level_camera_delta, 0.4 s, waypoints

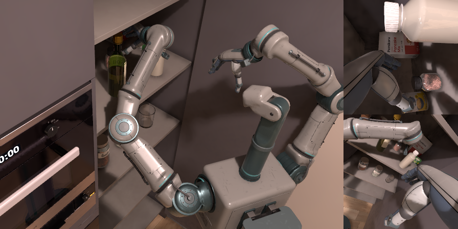R 255 686 938, 0 100 0, -67 0 74, 93, tips 15 -10 122, 21 103 119, 4 105 123, -13 105 119, -28 101 98. L -87 753 1202, -72 68 15, -2 19 -98, 85, tips 15 2 122, 21 -98 121, 4 -98 123, -12 -98 120, -28 -96 101. Camera 885, 8 67 73, 99 -12 0

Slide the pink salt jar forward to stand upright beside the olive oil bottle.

R500500500 L463564519484504515499t500500500i500500500m500500500r500500500l501500500
